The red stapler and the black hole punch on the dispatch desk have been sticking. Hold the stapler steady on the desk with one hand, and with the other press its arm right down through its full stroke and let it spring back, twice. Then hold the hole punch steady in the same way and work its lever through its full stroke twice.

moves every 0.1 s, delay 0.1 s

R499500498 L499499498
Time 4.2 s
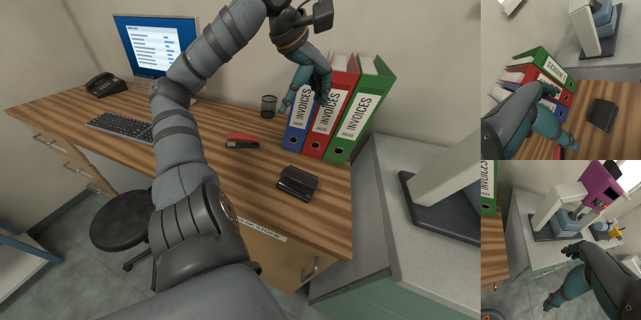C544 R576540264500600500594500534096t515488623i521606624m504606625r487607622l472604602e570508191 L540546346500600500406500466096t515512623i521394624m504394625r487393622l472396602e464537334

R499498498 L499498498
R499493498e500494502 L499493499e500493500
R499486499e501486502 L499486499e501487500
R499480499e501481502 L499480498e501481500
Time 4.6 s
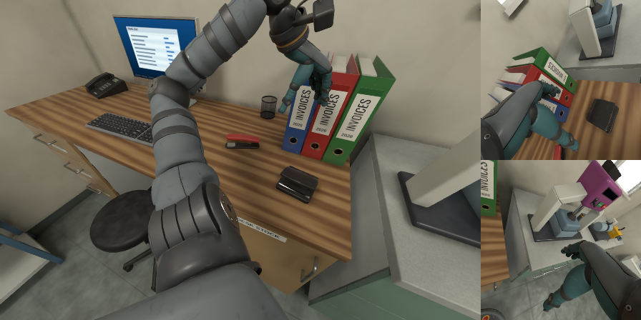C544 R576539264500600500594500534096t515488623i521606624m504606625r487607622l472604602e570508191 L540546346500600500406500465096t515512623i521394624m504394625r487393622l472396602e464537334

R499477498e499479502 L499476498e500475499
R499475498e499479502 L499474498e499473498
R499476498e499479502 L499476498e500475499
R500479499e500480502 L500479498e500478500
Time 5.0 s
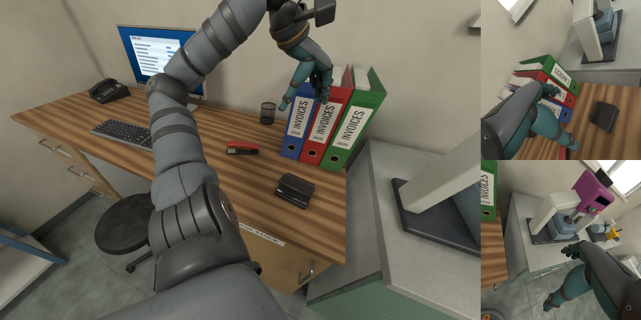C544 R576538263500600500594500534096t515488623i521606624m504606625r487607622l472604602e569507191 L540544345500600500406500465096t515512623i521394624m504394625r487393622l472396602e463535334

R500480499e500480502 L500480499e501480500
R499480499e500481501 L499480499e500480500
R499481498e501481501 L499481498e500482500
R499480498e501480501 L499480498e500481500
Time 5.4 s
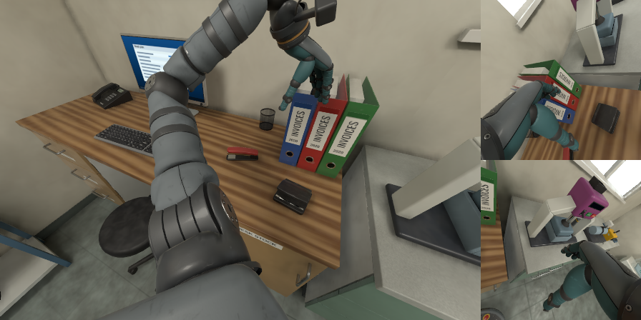C544 R576538264500600500594500534096t515488623i521606624m504606625r487607622l472604602e569507191 L540544346500600500406500465096t515512623i521394624m504394625r487393622l472396602e463535333

R499479498e501480501 L499479498e501480500
R499480498e500480501 L499479498e501480500
R499480498e500481502 L499480498e500480500
R499481498e501481502 L499480499e500480500
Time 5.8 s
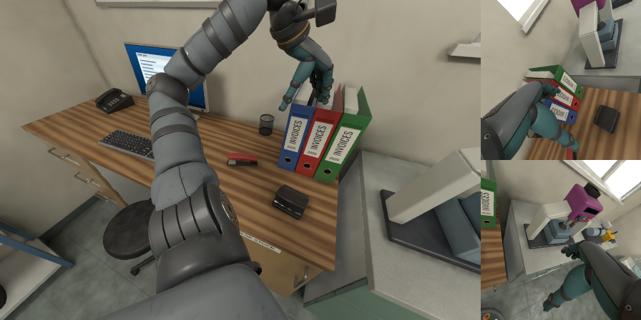C544 R576538264500600500594500534096t515488623i521606624m504606625r487607622l472604602e569508191 L540544345500600500406500466096t515512623i521394624m504394625r487393622l472396602e464536334

R499484498e502482501 L499483499e501485502
R500490498e502486501 L499490498e501492503
hold
hold
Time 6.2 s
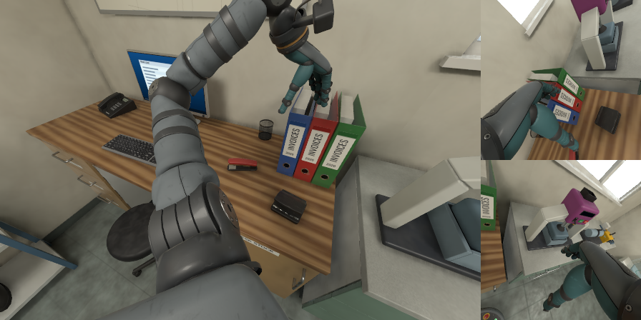C544 R576540264500600500594500534096t515488623i521606624m504606625r487607622l472604602e570508191 L540546346500600500406500466096t515512623i521394624m504394625r487393622l472396602e464538334

hold
hold
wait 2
Lr500504501
Li501500500m501500500r500524499l501512505
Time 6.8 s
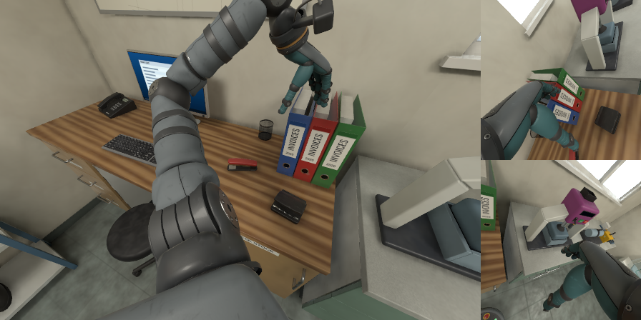C544 R576540263500600500594500534096t515488623i521606624m504606625r487607622l472604602e570508191 L540546345500600500406500466096t515512623i521394624m504394625r487394622l472396602e464537334

Li502500500m502500500r501558481l504543504
Lr502560455l507563481
Li502500500r503539449l506551456
Lr502511464l503523457
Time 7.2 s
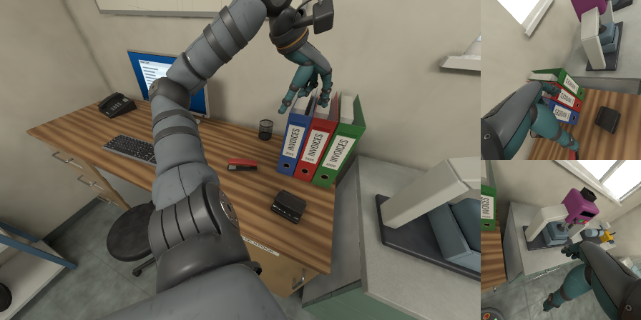C544 R576540263500600500594500534096t515488623i521606624m504606625r487607622l472604602e570508191 L540546345500600500406500465096t515512623i523395624m506394625r489459582l478459587e464537334

Ll500502474
Lr500500495l500499494
Ll501500498
Rr500497501 Ll501500498
Ri501500500m501500500r500476499l501488505 Lr500500499
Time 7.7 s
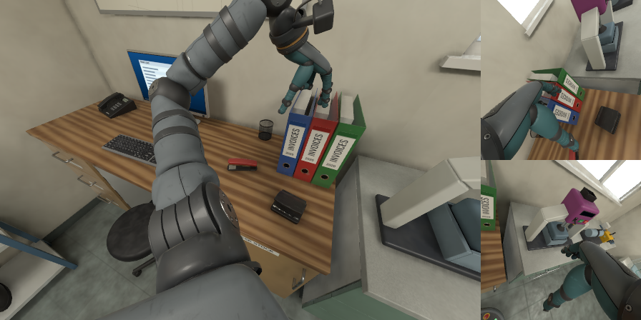C544 R576540263500600500594500534096t515488623i521606624m504606625r487607622l472604602e570508191 L540546345500600500406500466096t515512623i524395624m506394625r490460567l479462562e464537334

Ri502500500m502500500r501442481l505457504
Rr502440455l507437481
Ri502500500r502461450l505449456
Rl503477457
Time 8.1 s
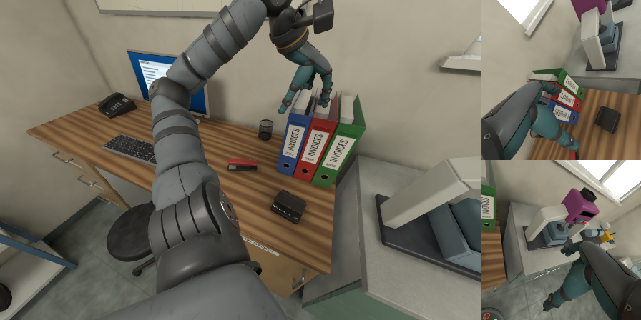C544 R576540263500600500594500534096t515488623i523605624m506606625r488551604l476562606e570508191 L540546345500600500406500466096t515512623i524395624m506394625r490460566l479461560e464537334

Rr501499488
Rl500501491
R498502499501499501500t500503501i500493501m500496500r501500495l500501496 L498501499500498500500t500496501i500507501m500504500
R495511502504496502500t500509501i500488501m500491500r500500496 L496505502500494499500t500491501i500512501m500509500
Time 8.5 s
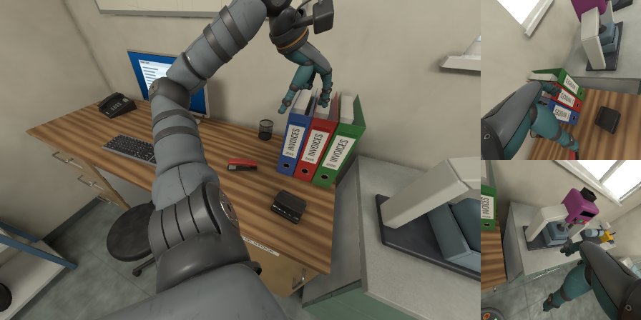C544 R576540264500600500594500535096t515488623i524605624m506606625r490540570l478539561e570508191 L540546346500600500406500465096t515512623i524395624m506394625r490460566l479461560e464538334

R491521506506493504500t500511501i500486501m500488500 L492512505500490499500t500489501i500514501m500512500
R487531510507492506500t500512500i500488500m500488500 L489520508499486499500t500487500i500512500m500512500
R484539513508492506500t500511500i500496500m500488500 L487527512499484499500t500488500i500504500m500512500e526560508
R483542514508492505500t500505500i500496500m500495500 L485533515499484499500t500494500i500504500m500505500e517557500
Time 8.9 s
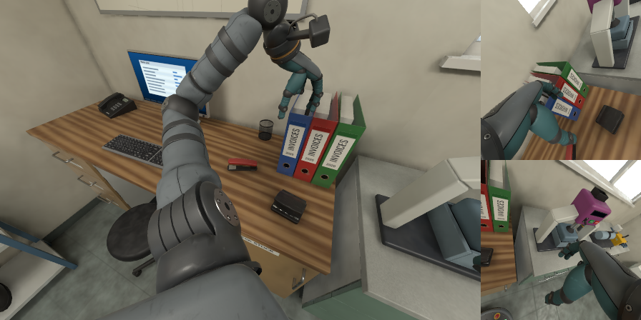C544 R573549267494600507590503543078t515499624i524590626m506594625r490540567l478539560e574513189 L537552348502600499412501452078t515500624i524410626m506406625r490460566l479461560e468551338

R482541513507493504500t500506500i500497500m501495500 L480538517499483499500t500495500i500503500m500505500e503551492
R481541512506494504500t500507500m500498500r500500499l501500499 L478540518499483499500t500494500i500503500m500501500e492543487
R481541513505494504500t500501500i500501500m500499500l501500500 L477540519499485499500t500499500i500499500e484534484
R483541514505494504500t500504500i500498500m500498500 L479540519500486500500i500500499m501501500e477528482
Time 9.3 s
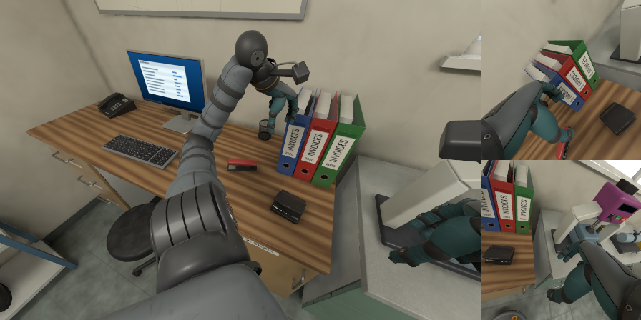C544 R564568274485598516585504553064t515508624i524586626m506587625r490540566l479539560e579523191 L530568356505600497427502432063t515492624i524414626m506413625r490460566l479461560e471574335

R483541514505494504500t500499500i500499500m500499500 L480540519500486500500t500501500i500501500e473521480
R483541514505495504500i500499500 L480539518500486499500e474518479
R483541514506495504500 L479538518500487499500m500501500e481519479
R483542514506494503500 L479539518500487499500e488521479
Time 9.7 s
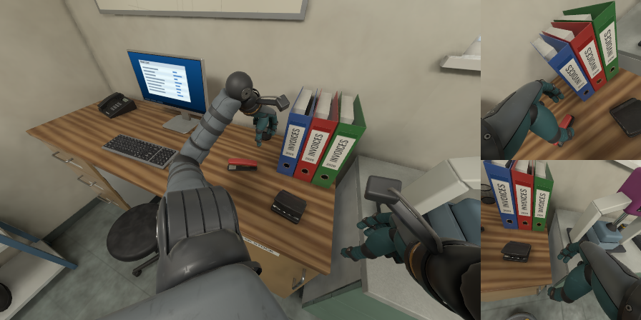C544 R557586281478595522580505560061t515509624i524585626m506586625r490540566l479539560e583534198 L521586365507600498443502418063t515492624i524415625m507414625r490460566l479461560e461585326

R483541513505494503500 L480540519499486499500
R484541514505495504500 L481540518499486499500
R484541514506495504500 L481539518500485499500
R483541514506494504500 L480538518500484498500
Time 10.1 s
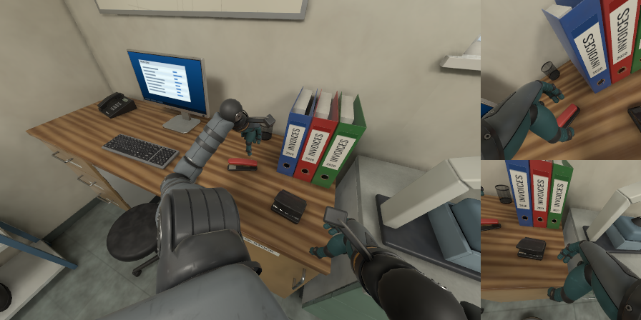C544 R549604288470592527574504567062t515509624i524585626m506586625r490540566l479539560e584549204 L513603374510600498462501408062t515492624i524415626m507414625r490460566l479461560e457594316

R483541514507493504500 L481536517499484498500
R483541514508492505500 L484533515499484499500
R485539512508492505500 L486527512500484499500
R489531509506494504500 L490520508500488499500
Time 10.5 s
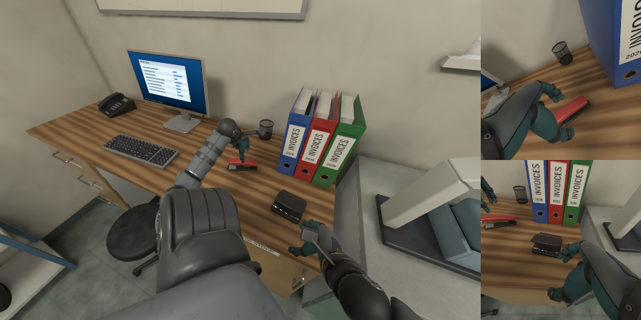C544 R541623295460586532566502576062t515509624i524585626m506586625r490540566l479539560e582566207 L505620382512599499486500401062t515492624i524415626m507414625r490460566l479461560e457600310

R492520506505496503500 L493513505500492499500
R496509502503498502500e495513499
Re498505499 L499500499500499500500
R501499499500500500500
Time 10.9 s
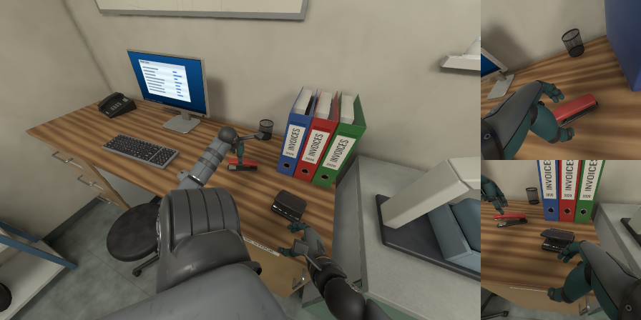C544 R537633299454582534560500580062t515509624i524585626m506586625r490540566l479539560e579577206 L502627385514599500499500400062t515492624i524415626m507414625r490460566l479461560e459602308

hold
R500499499
hold
hold
R499499498 L498498498
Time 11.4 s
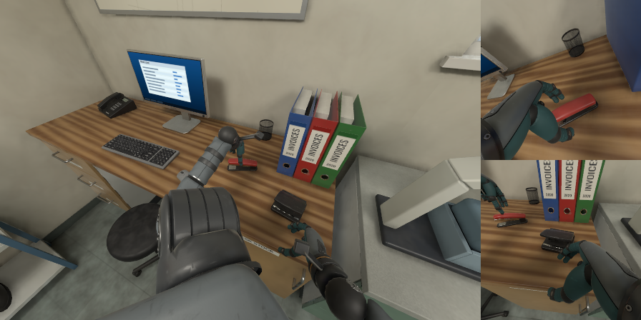C544 R538633299454582534560500580062t515509624i524585626m506586625r490540566l479539560e579577206 L502627385514599500499500400062t515492624i524415626m507414625r490460566l479461560e459602308

L498498497
R499499498
hold
L500499499
